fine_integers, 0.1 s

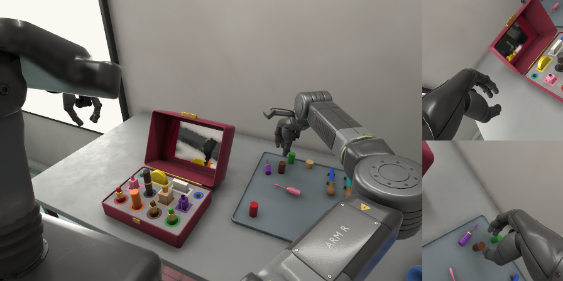R 713 -239 102, -1 0 -100, 92 39 -1, 33, tips 15 23 124, 24 71 125, 7 71 125, -10 40 66, -21 39 59. L 483 297 223, 0 0 -100, -90 45 0, 21, tips 15 -29 124, 24 -65 125, 6 -65 126, -10 -40 66, -22 -39 60. Base. Camera -7 -254 559, 80 29 -53, 34 -94 0
71317,-23925,10180,-17392,-26122,77,3329,1496,2274,12430,2377,7118,12550,661,7089,12515,-980,4009,6598,-2139,3883,5947,48328,29674,22302,16513,-26679,20,2117,1455,-2869,12418,2420,-6494,12546,587,-6478,12566,-969,-4044,6593,-2160,-3864,5994,0,0,0

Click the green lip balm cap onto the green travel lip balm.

75485,-25953,9869,-17673,-25985,21,3351,1507,2253,12432,2374,7124,12548,659,7095,12512,-988,4008,6617,-2103,3890,5939,48336,29697,22287,16506,-26669,36,2117,1453,-2880,12418,2418,-6501,12545,584,-6484,12563,-969,-4045,6532,-2145,-3861,6000,-4,-4,1
